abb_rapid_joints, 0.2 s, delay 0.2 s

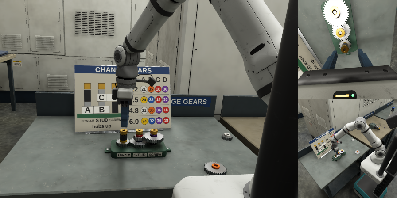R joints -34 34 103 0 44 132, 501 300 987, -1 0 -100, -99 13 1, 57. Torso joints 572. Base. Camera -316 355 1306, 95 -16 -28, -15 -99 6
MoveAbsJ [-34.2,33.6,103.1,0.1,43.7,131.7], vmax, fine, tool0;
g_MoveTo 56.6;
Set_torso [571.8];
Set_base [0.0,0.0,0.0];

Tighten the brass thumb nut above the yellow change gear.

MoveAbsJ [-36.2,22.1,113.5,0.2,44.7,133.6], vmax, fine, tool0;
g_MoveTo 69.8;
Set_base [0.2,0.0,0.0];
